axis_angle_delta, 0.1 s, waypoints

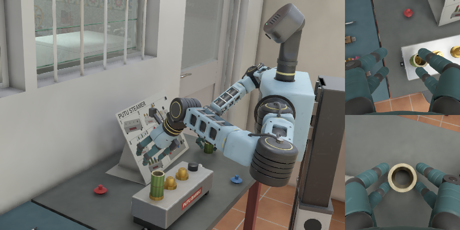R 326 -435 41, -1 -54 -84, -100 1 0, 41, tips 19 -29 131, 19 29 131, -19 29 131, -19 -29 131. L 422 263 277, 49 -29 -82, -50 -86 0, 47, tips 18 32 131, 19 -32 131, -19 -32 131, -19 32 131. Base. Camera 119 1395 826, 20 -92 -33, -97 -23 7

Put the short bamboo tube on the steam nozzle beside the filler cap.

right position: 0.0 0.0 -0.6; rotation: 0.85 -0.43 0.32 0.1; gripper: 3.0; thumb: 0.0 0.7 0.0; index: 0.0 -0.6 0.0; middle: 0.0 -0.6 0.0; ring: 0.0 0.6 0.0
left position: -0.1 0.0 0.0; rotation: -0.68 0.04 -0.73 0.1; gripper: 4.8; thumb: 0.0 0.0 0.0; index: 0.0 -0.1 0.0; middle: 0.0 -0.1 0.0; ring: 0.0 0.1 0.0
base: 0.0 0.0 0.0
